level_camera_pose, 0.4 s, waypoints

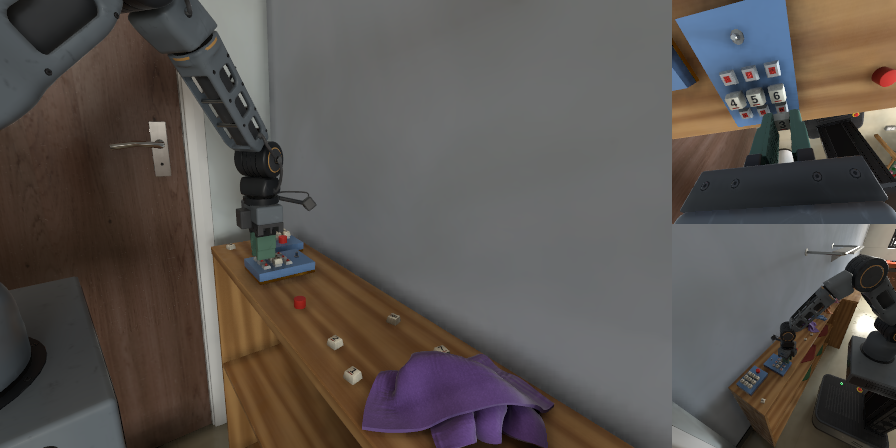R -146 252 658, 0 100 0, 54 0 -84, 17. Base. Camera 318, 1 28 96, 100 -2 0
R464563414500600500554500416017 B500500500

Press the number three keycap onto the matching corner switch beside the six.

R463564415500600500554500416000 B499500500
